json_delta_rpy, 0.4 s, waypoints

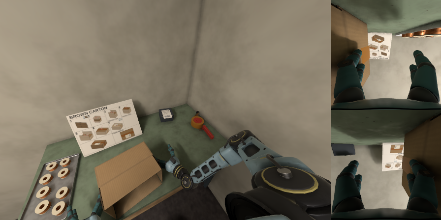R 471 -192 93, 96 22 -20, -22 98 2, 109, tips 18 -66 131, 19 59 134, -19 59 134, -19 -66 131. L 414 206 94, 98 5 -19, -6 100 -2, 109, tips 19 66 131, 19 -59 133, -19 -59 133, -19 66 131. Base. Head -27 38. Camera 128 -40 740, 69 -36 -62, -46 -89 0

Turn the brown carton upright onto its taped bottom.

{"right": {"position": {"x": 2.0, "y": 4.7, "z": 12.3}, "rotation": {"roll": -1.0, "pitch": 5.7, "yaw": 0.4}, "grip": 1.00, "thumb": {"thumb_x": 0.0, "thumb_y": 0.4, "thumb_z": -0.2}, "index": {"index_x": 0.0, "index_y": 16.7, "index_z": -7.1}, "middle": {"middle_x": 0.0, "middle_y": 16.6, "middle_z": -6.2}, "ring": {"ring_x": 0.0, "ring_y": -0.2, "ring_z": -0.4}}, "left": {"position": {"x": 1.4, "y": 0.3, "z": 12.3}, "rotation": {"roll": -0.8, "pitch": 6.1, "yaw": 0.0}, "grip": 1.00, "thumb": {"thumb_x": -0.3, "thumb_y": 0.1, "thumb_z": -0.4}, "index": {"index_x": 0.0, "index_y": -16.5, "index_z": -6.2}, "middle": {"middle_x": 0.0, "middle_y": -15.5, "middle_z": -6.2}, "ring": {"ring_x": 0.0, "ring_y": 0.4, "ring_z": 0.2}}, "base": {"forward": 0.1, "left": -0.2, "turn_left": 0.0}, "head": {"pan": 0.0, "tilt": 0.1}}
